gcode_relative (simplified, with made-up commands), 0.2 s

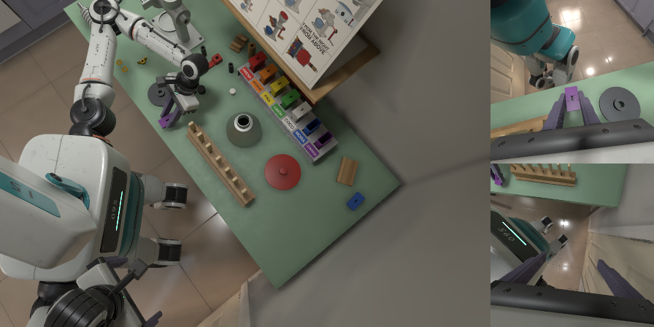R 250 -170 328, 0 0 -100, 64 -77 0, 128. L 186 329 37, -46 -32 -83, -57 82 0, 31. Camera 474 -51 1063, -1 23 -97, 100 6 0

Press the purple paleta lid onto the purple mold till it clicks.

T2 G91 G1 X4.6 Y-8.8 Z40.9 A0.1 B0.0 C6.0 S22.3
